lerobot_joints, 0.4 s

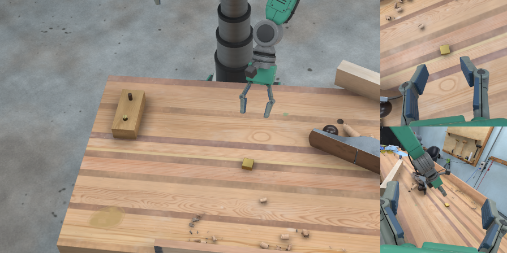R joints 139 56 58 144 2 24 113, 411 -84 364, 57 82 -7, 82 -57 3, 116. L joints 140 2 19 103 85 16 -87, 633 167 149, 63 -6 -77, -9 -100 1, 54. Torso joints 339. Camera 1765 320 1481, -61 -18 -77, -21 98 -7
{"right_j1.pos": 138.7, "right_j2.pos": 55.8, "right_j3.pos": 57.8, "right_j4.pos": 143.6, "right_j5.pos": 2.0, "right_j6.pos": 24.0, "right_j7.pos": 113.4, "right_grip.pos": 100, "left_j1.pos": 140.4, "left_j2.pos": 2.4, "left_j3.pos": 19.2, "left_j4.pos": 103.0, "left_j5.pos": 85.3, "left_j6.pos": 15.8, "left_j7.pos": -87.3, "left_grip.pos": 46, "t1.pos": 338.6}

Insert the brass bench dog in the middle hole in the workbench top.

{"done": true}
